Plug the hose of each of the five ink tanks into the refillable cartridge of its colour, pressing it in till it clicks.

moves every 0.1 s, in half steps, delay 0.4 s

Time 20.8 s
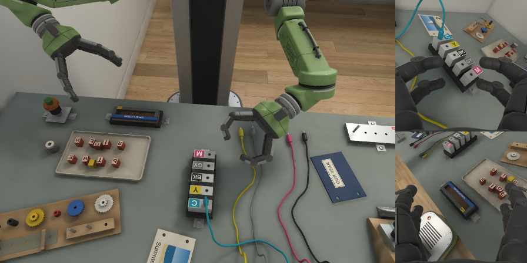C557 R436622366565557449430518431126t518426647i518574647m482574647r482426647e463587436 L524635320424544453437462567046t519531631i518469630m482469630r482531630e566602427

L508508530534480472500
L510512529533478471500
L510512526532474469500
L507516526530474471500
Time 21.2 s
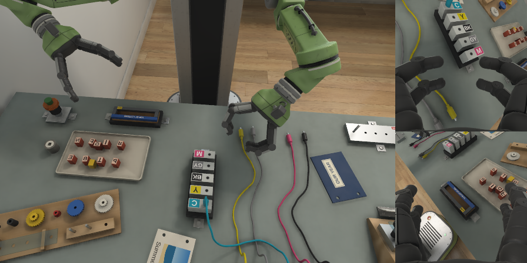C557 R436622366565557449430518431126t518426647i518574647m482574647r482426647e463587436 L527637328440570462422458547046t519531631i518469630m482469630r482531630e564597429

L506518524527474470500
L506522524527476468500
L504526520526478466500
L503528516524482470500
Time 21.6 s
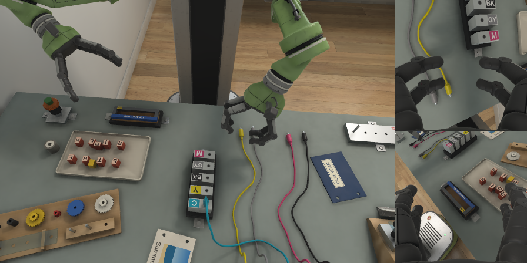C557 R436622366565557449430518431126t518426647i518574647m482574647r482426647e463587436 L530640334463589473408469523046t519531631i518469630m482469630r482531630e562592426

L502528511523488477500
L502522506519494486500
L501516501513498491500
hold
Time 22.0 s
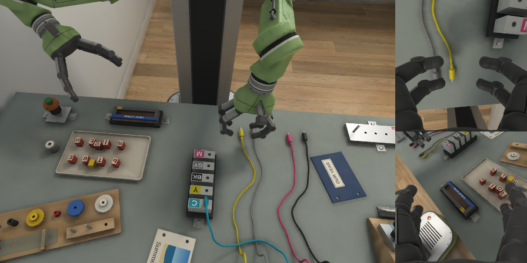C557 R436622366565557449430518431126t518426647i518574647m482574647r482426647e463587436 L531646339489599487401489501046t519531631i518469630m482469630r482531630e558589420

L500500503
hold
hold
L501510501t500498500i500502500m500502500r500497500
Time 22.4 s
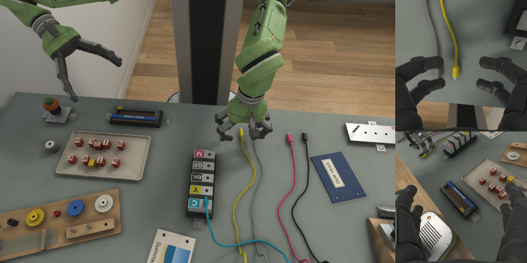C557 R436622366565557449430518431126t518426647i518574647m482574647r482426647e463587436 L532651340500600500400500497046t519531631i518469630m482469630r482531630e555587414

L503522500t500496500i500505500m500505500r500495500
L504526502501500499500
L503526503t500494500i500505500m500505500r500495500
L501520501i500505500m500505500r500495500
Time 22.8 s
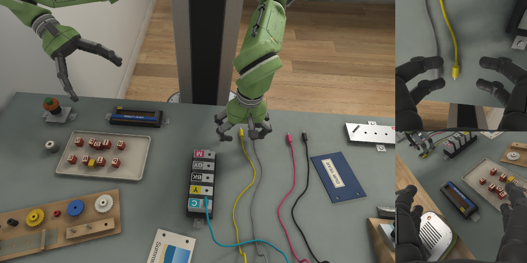C557 R436622366565557449430518431126t518426647i518574647m482574647r482426647e463587436 L532651340500600499400500497046t519531631i518469630m482469630r482531630e555587414

L501512501m500505500r500495500
L500506503499498501500t500498500i500504500m500505500r500495500
L497502503500496500500t500498500i500504500m500505500r500495500
L496500501500496500500t500497500i500504500m500505500r500495500
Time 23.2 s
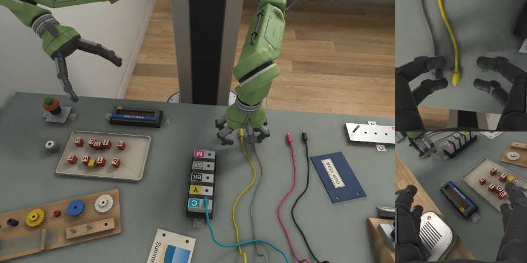C557 R436622366565557449430518431126t518426647i518574647m482574647r482426647e463587436 L532657340501600501400501497035t519526631i518474630m482474630r482526630e555589413

L496502501500496500500t500497500i500504500m500505500r500495500
L496504501500496500500t500496500i500504500m500505500r500495500
L494506500499496501500t500496500i500504501m500501501r500495501
Lt500496500i500504501m500498501r500495501
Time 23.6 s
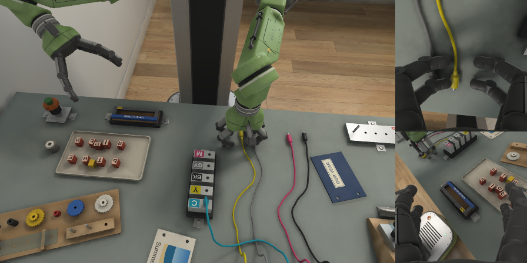C557 R436622366565557449430518431126t518426647i518574647m482574647r482426647e463587436 L532658340501600500400501495028t519523631i518479630m482480630r482520630e555589413

L501502501t500496500i500505500r500495500
Lt500496500i500505500m500498500r500494500
Lt500496500i500505500r500494500
L501500501t500496500i500505500r500495500
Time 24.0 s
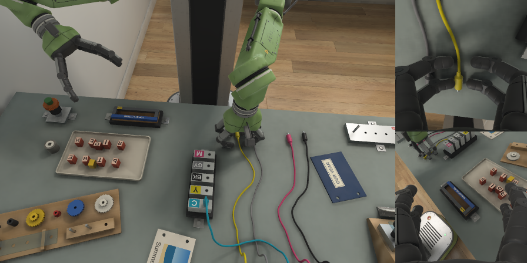C557 R436622366565557449430518431126t518426647i518574647m482574647r482426647e463587436 L530660340500600500400500492019t519518631i518483631m482484631r482515631e554589413

Lt500496500i500505500r500494500
Lt500496500i500505500r500500499
Lt500496500i500506500
Lt500496500i500506500
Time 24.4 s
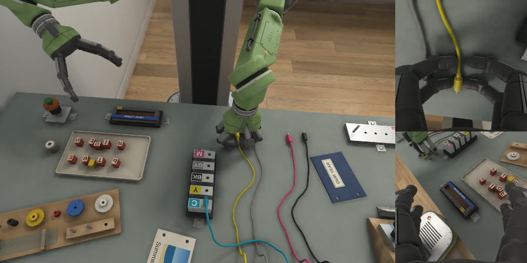C557 R436622366565557449430518431126t518426647i518574647m482574647r482426647e463587436 L530660340500600500400500492009t519513631i518489631m482481631r482509631e554589413

Lt500496499i500506499
Lt500495499i500507499
Lt500495496i500508494m500507496r500493496
L500496503499500501500t500487490i500521484m500521488r500481487
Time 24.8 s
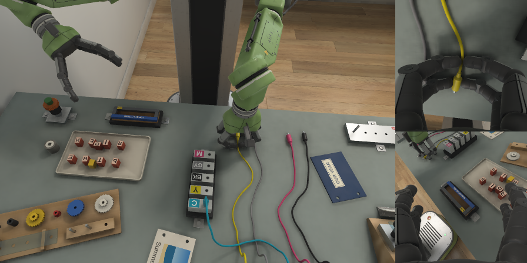C557 R436622366565557449430518431126t518426647i518574647m482574647r482426647e463587436 L530660340500600500400500492000t519509631i518493632m482481631r482508631e554589413

L500490503494500502500t500479482i500530471m500530478r500471476
L501478501487502506500t499478480i500532468m500531476r500470473
L500466500479504513500t499479482m500530478
L499454496475508520500t499481484i500530472r500470474
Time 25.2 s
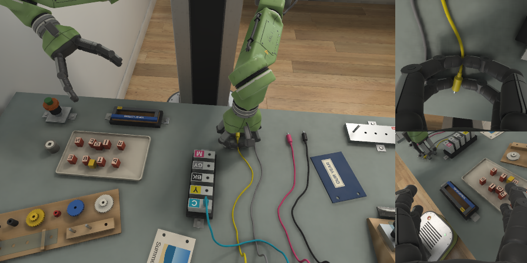C557 R436622366565557449430518431126t518426647i518574647m482574647r482426647e463587436 L531660340500600500400500492000t519508632i518494632m482482630r482507630e554589413

L498448491473514524500
L497448487471520528500t501480484
L494452481471524531500t501480483
L491458478471524531500i500531470
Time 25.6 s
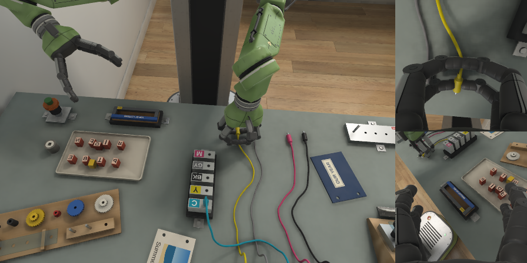C557 R436622366565557449430518431126t518426647i518574647m482574647r482426647e463587436 L530654339493599488400492494000t518506629i518496630m482485628r482506629e558591422

L490464477471526528500i500532470m500530479
L490470477470526527500
L487472474467526526500
L487474474466526525500i500532469
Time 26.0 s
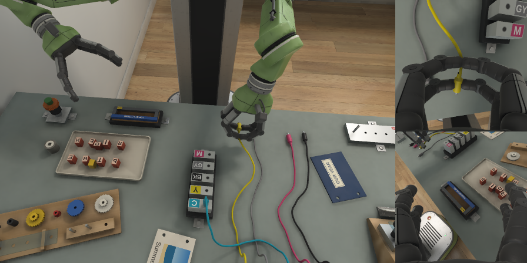C557 R436622366565557449430518431126t518426647i518574647m482574647r482426647e462587436 L528643335469590471405472514000t518506630i518495631m482485628r482506629e562593429

L487476474465524523500
L486480472463520525500
L485480471460518525500
L485484468459516523500
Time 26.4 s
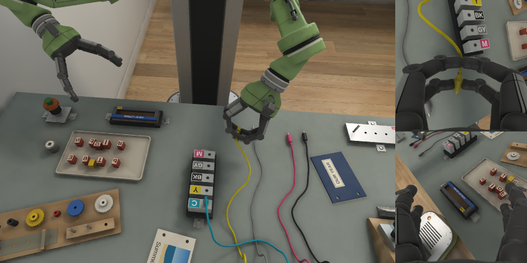C557 R436622366565557449430518431126t518426647i518574647m482574647r482426647e462587436 L524636329446574460417460539000t518506630i518495631m482485628r482506629e564596430

L482486468458512522500
L481488466456506520500
L478488463455502519500
L477490459452496516500
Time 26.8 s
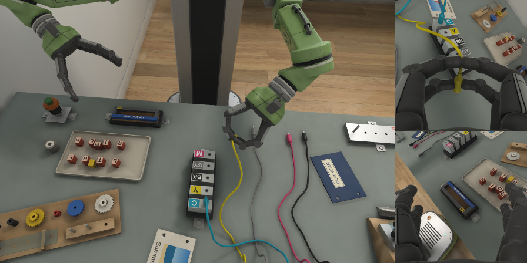C557 R436622366565557449430518431126t518426647i518574647m482574647r482426647e463587436 L521631322428550452432461562000t518506630i518495631m482485628r482506629e565600428

L474496456452490513500
L470502454457484509500
L469508453462480502500
L469518456472478495500t500479482
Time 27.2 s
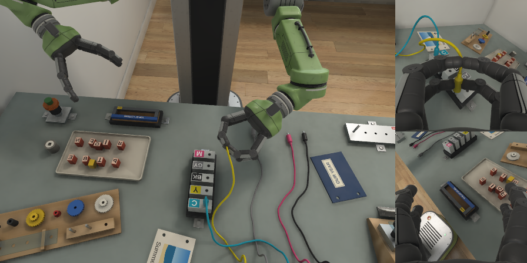C557 R436622366565557449430518431126t518426647i518574647m482574647r482426647e463587436 L516628313420522443439475575000t518506630i518495631m482485628r482506629e565605424

L471526461483480493500
L480528475493488495500
L488522489499496496500
hold
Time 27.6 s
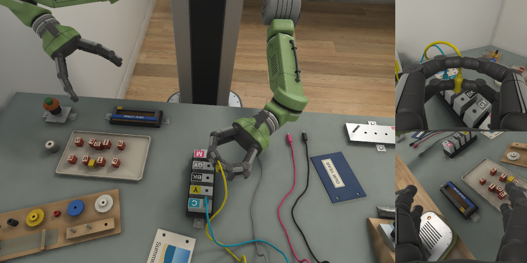C557 R436622366565557449430518431126t518426647i518574647m482574647r482426647e463587436 L510628302428499431431495572000t518506630i518495631m482485628r482506629e562608418

L499500501
hold
hold
hold
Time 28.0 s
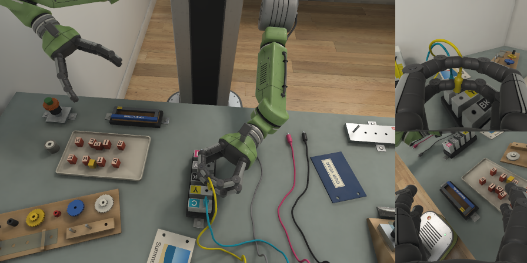C557 R436622366565557449430518431126t518426647i518574647m482574647r482426647e463587436 L506634297433499426426500567000t518506630i518495631m482485628r482507629e560608415

hold
hold
L503498500
hold
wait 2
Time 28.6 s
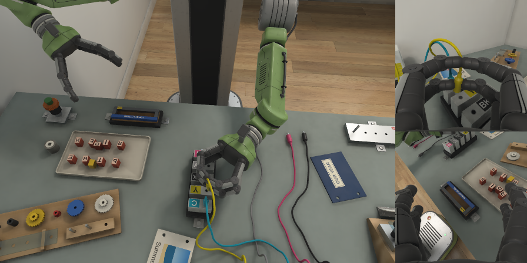C557 R436622366565557449430518431126t518426647i518574647m482574647r482426647e463587436 L506634296433499426426500567000t518506630i518495631m482485628r482507629e560608415

L498502504
L495506507503500500500
L497508505
L500508503
L501510501
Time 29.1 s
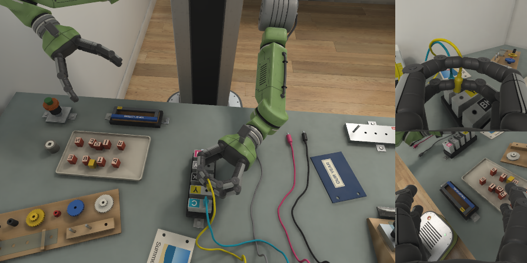C557 R436622366565557449430518431126t518426647i518574647m482574647r482426647e463587436 L506634296433499426426500567000t518506630i518495631m482485628r482507629e560608414

L501512501
L501514501
L501522504
L501532504
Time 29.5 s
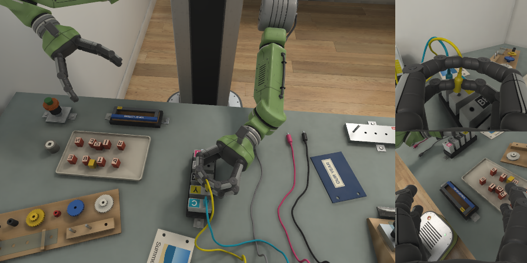C557 R436622366565557449430518431126t518426647i518574647m482574647r482426647e463587436 L505636297433500426426500567000t518506630i518495631m482485628r482507629e560608414

L502542506
L502550506
L504556507
L504560507
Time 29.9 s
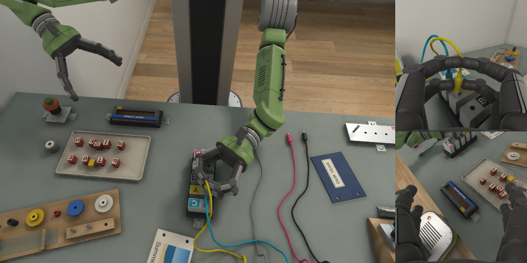C557 R436621367565557449430518431126t518426647i518574647m482574647r482426647e463587436 L505637297433498426426501567000t518506630i518495631m482485628r482507629e559608412

hold
L505546509
L506528510
L506516510
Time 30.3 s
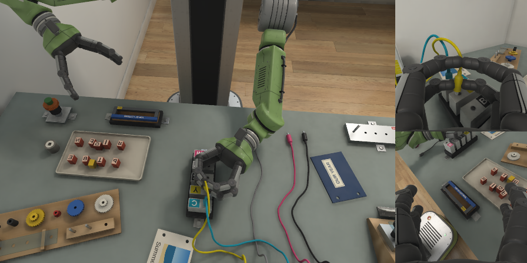C557 R436621367565557449430518431126t518426647i518574647m482574647r482426647e463587436 L505637296433497426426502567000t518506630i518495631m482485628r482507629e559608410

L505508509
L504506507
hold
L502510506r500469473
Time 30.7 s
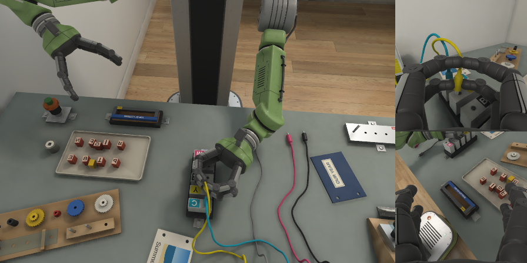C557 R436622367565557449430518431126t518426647i518574647m482574647r482426647e462587436 L505637296433500426426501567000t518506630i518495631m482485628r482507629e559608412

L502512506
hold
hold
Lm500530478
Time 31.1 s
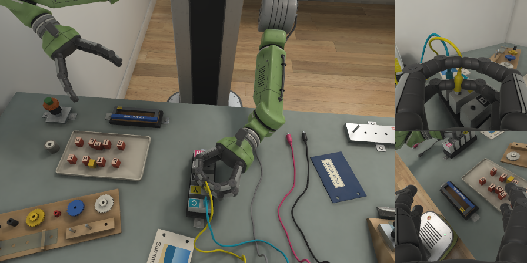C557 R436622366565557449430518431126t518426647i518574647m482574647r482426647e462587436 L505637296433499426426500567000t518506630i518495631m482485628r482507629e559609413

hold
L502510506
L501500504
L500488503
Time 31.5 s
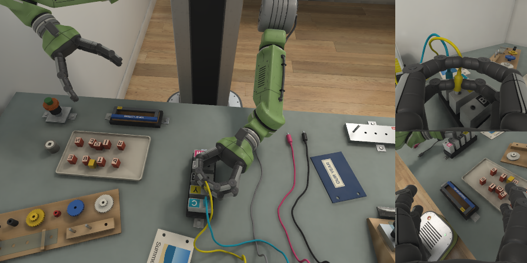C557 R436621366565557449430518431126t518426647i518574647m482574647r482426647e463587436 L505637296433499426426500567000t518506630i518495631m482485628r482506629e559608413

L501482501
L501482501
hold
hold
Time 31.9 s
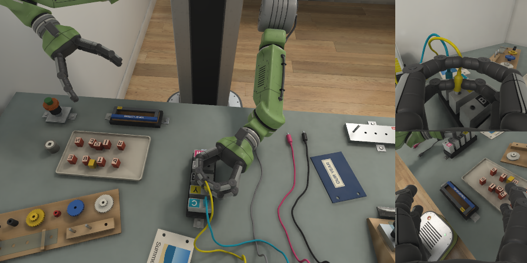C557 R436622366565557449430518431126t518426647i518574647m482574647r482426647e463587436 L505637296433500426426500567000t518506630i518495631m482485628r482506629e559609414

hold
L501498501
L501500501499500501500
L503504503494500500500
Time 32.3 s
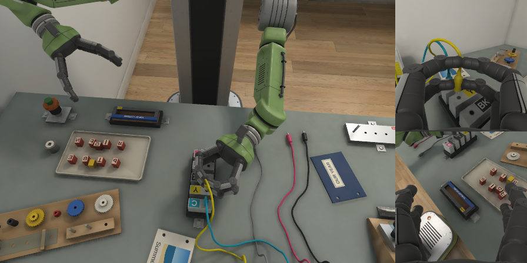C557 R436622366565557449430518431126t518426647i518574647m482574647r482426647e463587436 L505634296433500426426500567000t518506630i518495631m482485628r482506629e560608415

L504508504492500499500
L503508503
L503510503497498500500
L501510501
L501512501
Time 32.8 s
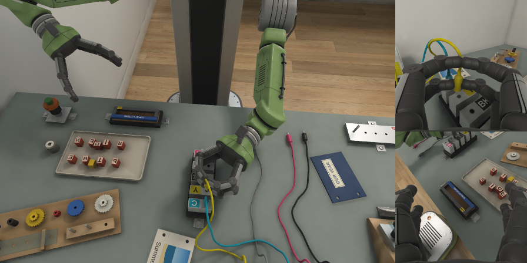C557 R436622366565557449430518431126t518426647i518574647m482574647r482426647e463587436 L505635297433497426426502567000t518506630i518495631m482485628r482506629e560609414

L500516503
L501524504
L503534503
L504544504
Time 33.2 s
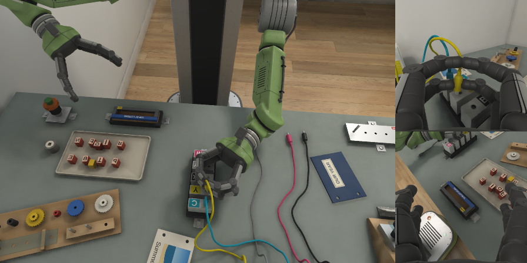C557 R436621366565557449430518431126t518426647i518574647m482574647r482426647e463587436 L505637297433496425425503567000t518506630i518495631m482485628r482506629e559609413

L504560507
L505572509
L506574510
hold
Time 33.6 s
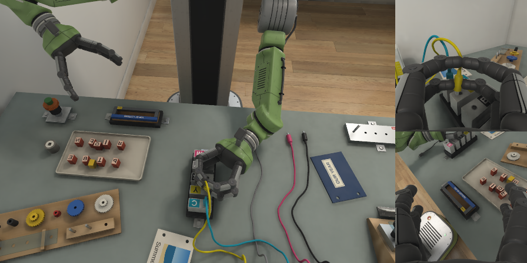C557 R436621367565557449430518431126t518426647i518574647m482574647r482426647e463587436 L505638296433495426425504567000t518506630i518495631m482485628r482507629e559608411

L506552519
L506528522m500528479
L506512522499500501500
L507498520t501478481i500533468m500525482r500474478
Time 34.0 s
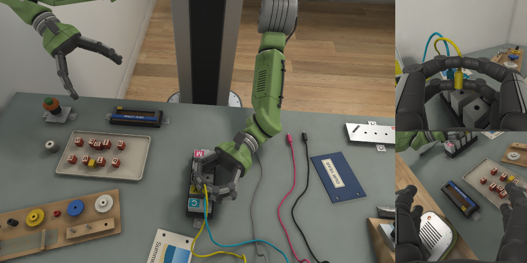C557 R436621367565557449430518431126t518426647i518574647m482574647r482426647e462587436 L505640294433496426426503567000t518506631i518495631m482487628r482507630e558607407

L507494517
Lr500475477
L502500509m500526480r500475476
L501504504
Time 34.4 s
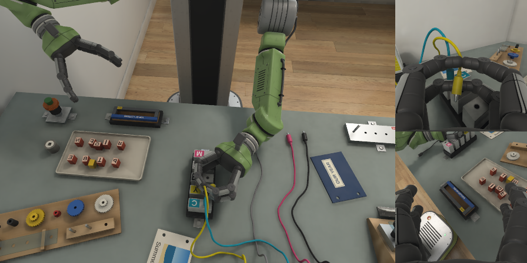C557 R436622366565557449430518431126t518426647i518574647m482574647r482426647e462587436 L505640295433499426426502567000t518506631i518495631m482490627r482501627e559609412

Lt500477480
hold
Lr500474475
hold
